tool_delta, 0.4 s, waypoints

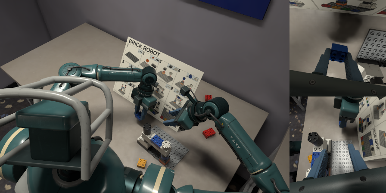R 86 668 489, -58 73 37, 53 0 85, 44. L -36 791 600, -21 95 -21, 67 -2 -74, 31. Base. Camera 856, -1 74 67, 100 2 0

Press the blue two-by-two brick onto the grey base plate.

R438571486488492513500 L528579492497500491491 B500500500
